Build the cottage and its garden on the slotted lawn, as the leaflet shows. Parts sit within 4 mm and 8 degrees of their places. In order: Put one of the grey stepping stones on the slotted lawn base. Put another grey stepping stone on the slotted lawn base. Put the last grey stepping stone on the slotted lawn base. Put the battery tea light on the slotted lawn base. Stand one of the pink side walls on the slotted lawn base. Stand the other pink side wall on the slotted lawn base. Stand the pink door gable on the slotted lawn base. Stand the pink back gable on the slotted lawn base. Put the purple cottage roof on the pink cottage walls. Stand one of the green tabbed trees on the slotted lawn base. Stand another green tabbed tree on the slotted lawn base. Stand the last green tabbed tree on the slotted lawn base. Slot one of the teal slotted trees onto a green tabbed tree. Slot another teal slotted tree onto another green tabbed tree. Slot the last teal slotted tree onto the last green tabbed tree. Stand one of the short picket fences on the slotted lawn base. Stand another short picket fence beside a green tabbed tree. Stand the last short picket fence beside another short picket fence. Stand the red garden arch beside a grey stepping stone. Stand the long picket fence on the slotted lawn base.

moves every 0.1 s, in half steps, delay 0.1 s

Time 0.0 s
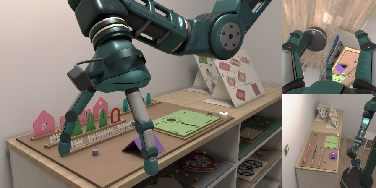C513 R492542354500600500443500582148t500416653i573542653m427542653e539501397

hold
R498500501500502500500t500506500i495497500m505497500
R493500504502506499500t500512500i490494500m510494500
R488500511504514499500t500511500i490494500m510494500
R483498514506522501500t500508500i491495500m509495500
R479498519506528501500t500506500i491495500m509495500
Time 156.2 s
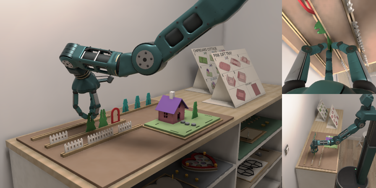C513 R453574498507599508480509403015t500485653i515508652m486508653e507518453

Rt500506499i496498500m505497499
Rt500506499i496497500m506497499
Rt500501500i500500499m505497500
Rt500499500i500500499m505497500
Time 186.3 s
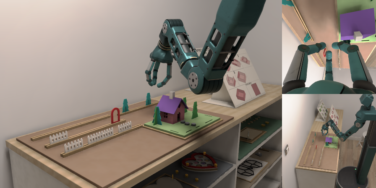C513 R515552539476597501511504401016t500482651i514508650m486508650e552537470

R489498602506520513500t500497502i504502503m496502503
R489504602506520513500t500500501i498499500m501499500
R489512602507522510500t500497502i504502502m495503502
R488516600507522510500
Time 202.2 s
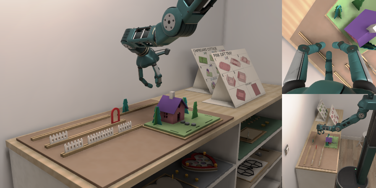C513 R515556553531593518461529413023t500479653i517510653m482510652e531493477

R467496501501464487500
R467496501501464487500
R467496501500464486500
R467496501500464486500
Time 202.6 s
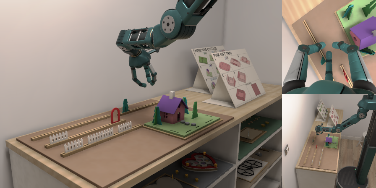C513 R508555554534590527489532406023t500479653i517510653m482510652e530495474

R465496502501464487500
R466496503501464487500
R467496501501462487500
R467496501500462486500
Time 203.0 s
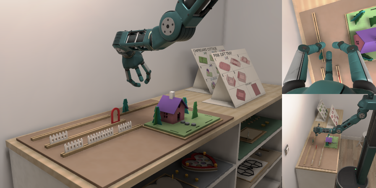C513 R500554554535586536518532407023t500479653i517510653m482510652e529496471

R467498501498464487500
R466498503499464488500
R468500502501464487500
R468500502501464487500
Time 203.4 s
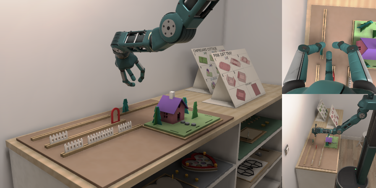C513 R493553555532583545545528416023t500479653i517510653m482510652e529498469

R467500501501464487500
R469502501499466488500
R476506500499470488500
R481510501499478491500
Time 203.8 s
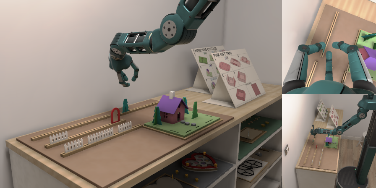C513 R487553556528580553566524429024t500479653i517510653m482510652e529498468

R488518501499486496500
R496520501
R500514500500498500500
hold
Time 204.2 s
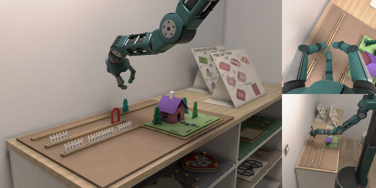C513 R483557556525579556577519439024t500479653i517510653m482510652e529498469

hold
hold
R500504500
R500518500e500518500
R500534500e500536500
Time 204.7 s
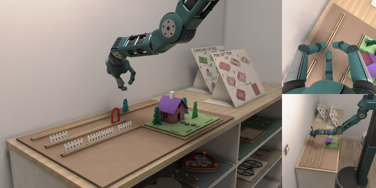C513 R483558556525579556577519439024t500479653i517510653m482510652e529498469

R500548500e498544501
R498546501e498542501
R500540500e500544500
R500526500e502536499
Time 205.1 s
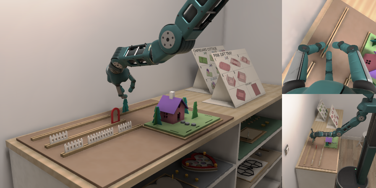C513 R483567556525579556577519439024t500479653i517510653m482510652e528506469

hold
hold
hold
hold
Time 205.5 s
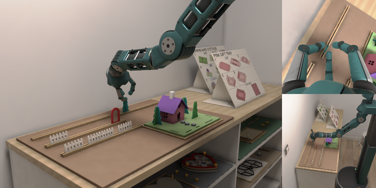C513 R483569556525579556577519439024t500479653i517510653m482510652e529510469

R500500500
R500502500
R502510499
R501518497
R499526498
R497528499t500505500i496497500m504497500
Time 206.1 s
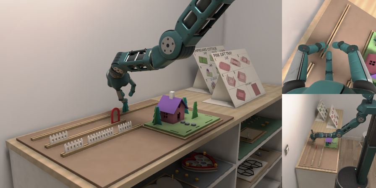C513 R483572556525579556577519439024t500479653i517510653m482510652e528510469

R500522500
R500514500t500505500i495497500m504497500
Rt500505500i495497500m505497500
Rt500505500i495497500m505497500
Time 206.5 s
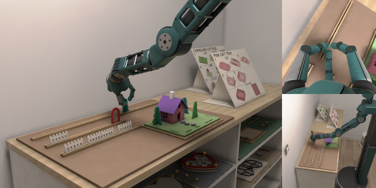C513 R483576556525579556577519439014t500484653i513507653m486508653e526507471

Rt500505500i495497500m505497500
Rt500500499m505497500
Rt500500499i499500499m506496499
Rt500503499i497498499m503498499
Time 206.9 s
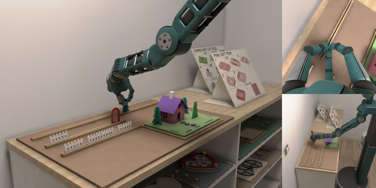C513 R483576556524579556577520439007t500487653i509505654m490506654e526507471

Rt500510496i490494494m509495494
Rt500516492i483490489m516491488
Rt500519490i480488485m521488484
Rm519489486
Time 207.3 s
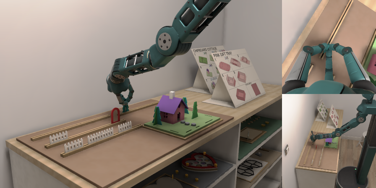C513 R483576556525579556577519439002t500487653i506503652m493504652e526507471

hold
hold
R498490501
R501480502
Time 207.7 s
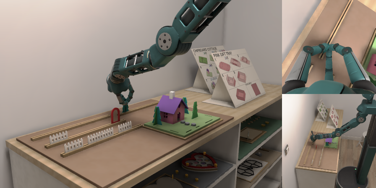C513 R483576556525579556577519439001t500488653i505503652m493504652e526507471

R506472498501504502500
R514466495500510500500
R529470490497520499500
R543470488497528499500
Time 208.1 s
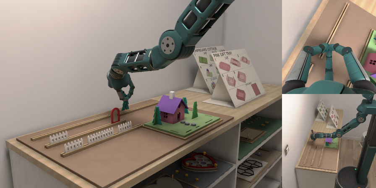C513 R485571555526579555575519437000t500488653i505503652m494504652e529510469

R554472483497534499500
R558472483497538499500
R560476481496540498500
R558476483494540499500
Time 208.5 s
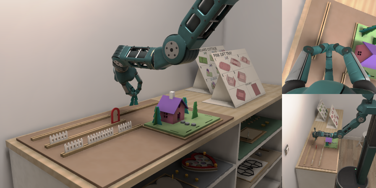C513 R495565552538580546558518420000t500488653i505503652m494504652e531513466

R558478483494540499500
R561478483496540498500
R561480483496540498500
R561480483496540498500
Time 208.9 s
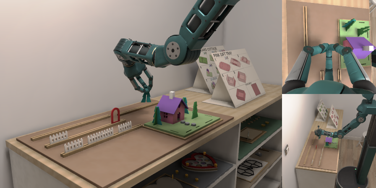C513 R508560547549582530533515407000t500488653i505503652m494504652e532513467

R561480483496538498500
R561482483496538501500
R561484483496540501500
R561484483494540499500
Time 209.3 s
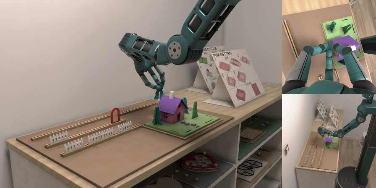C513 R520557543555582515508512401000t500488653i505503652m494504652e535513469

R561484483496540498500
R561486483496540498500
R561488483494538499500
R561488483494538499500
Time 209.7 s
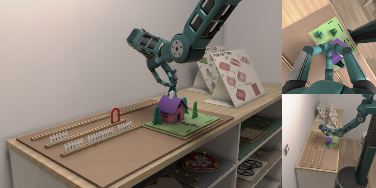C513 R535553538556582493475509404000t500488653i505503652m494504652e537513472

R563490482494538499500
R561492483496538498500
R555496485496536498500
R547502488497530499500
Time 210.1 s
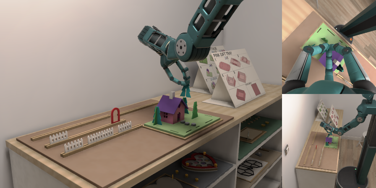C513 R548551534552582475449506414000t500488653i505503652m494504652e542512476

R532510490497520499500
R520516494497512499500
R509514496
R502510499
